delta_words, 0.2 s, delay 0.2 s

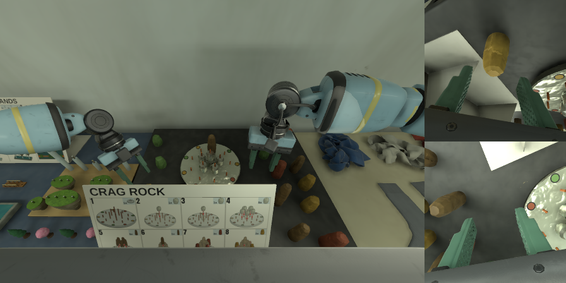R 152 387 273, -4 98 -18, -99 -1 16, 50. L -255 458 279, 38 87 -32, 63 1 78, 56. Base. Head 0 46. Camera 567, 0 72 70, 100 0 0

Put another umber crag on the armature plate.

R right 77 down 28 near 80 tipnear 7 tipleft 1 L right 0 tipaway 0 B500500500
